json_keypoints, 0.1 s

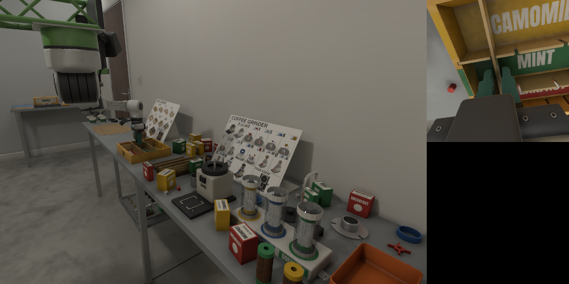R 678 536 56, 0 0 -100, 1 -100 0, 16. Base. Camera 228 -823 483, 58 76 -30, 80 -60 1
{"arm": {"points": [677.9, 536.4, 175.8, 677.5, 554.3, 55.8, 677.9, 518.4, 55.8]}, "base": [0.0, 0.0, 0.000]}

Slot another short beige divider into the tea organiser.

{"arm": {"points": [680.4, 519.0, 212.4, 679.6, 538.4, 92.4, 680.1, 499.5, 92.4]}}
